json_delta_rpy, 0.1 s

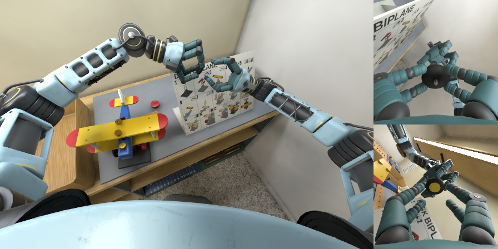R 522 -51 324, -2 94 35, 50 -29 82, 40, tips 18 -28 131, 19 28 131, -19 29 131, -19 -28 131. L 520 -19 334, 7 -92 -37, -10 -38 92, 26, tips 19 21 108, 19 -21 109, -19 -22 109, -19 22 109. Base. Head 5 57. Camera 124 5 602, 54 4 -84, 8 -100 0

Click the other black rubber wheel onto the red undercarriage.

{"right": {"position": {"x": -0.6, "y": 3.3, "z": 0.7}, "rotation": {"roll": 0.5, "pitch": 0.1, "yaw": 0.2}}, "left": {"grip": 0.10}}
